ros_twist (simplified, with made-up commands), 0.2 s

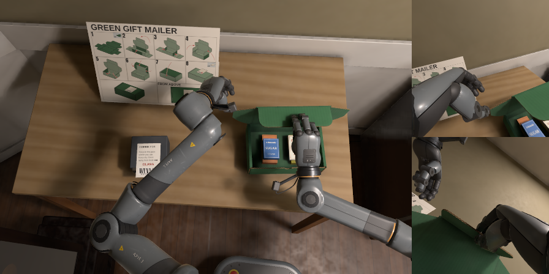R 576 20 235, 91 13 -40, 40 4 92, 0, tips 17 40 122, 24 56 126, 6 56 125, -14 43 57. L 614 219 255, 6 -43 -90, -99 -14 0, 34, tips 17 -22 124, 26 -72 125, 6 -72 124, -13 -40 66. Base. Camera 145 216 1213, 34 5 -94, 12 -99 -2

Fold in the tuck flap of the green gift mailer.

right_twist: {linear: {x: 0.020, y: 0.000, z: 0.081}, angular: {x: -0.13, y: 0.87, z: 0.01}}
right_gripper: {position: 0.000}
right_thumb: {thumb_x: -0.004, thumb_y: 0.003, thumb_z: -0.007}
right_index: {index_x: 0.000, index_y: 0.000, index_z: 0.000}
right_middle: {middle_x: 0.000, middle_y: 0.000, middle_z: 0.000}
right_ring: {ring_x: 0.000, ring_y: 0.000, ring_z: 0.000}
left_twist: {linear: {x: -0.001, y: -0.005, z: -0.001}, angular: {x: 0.00, y: 0.00, z: 0.00}}
left_gripper: {position: 0.034}
left_thumb: {thumb_x: 0.000, thumb_y: 0.000, thumb_z: 0.000}
left_index: {index_x: 0.000, index_y: 0.000, index_z: 0.000}
left_middle: {middle_x: 0.000, middle_y: 0.000, middle_z: 0.000}
left_ring: {ring_x: 0.000, ring_y: 0.000, ring_z: 0.000}
cmd_vel: {linear: {x: 0.000, y: 0.000}, angular: {z: 0.00}}
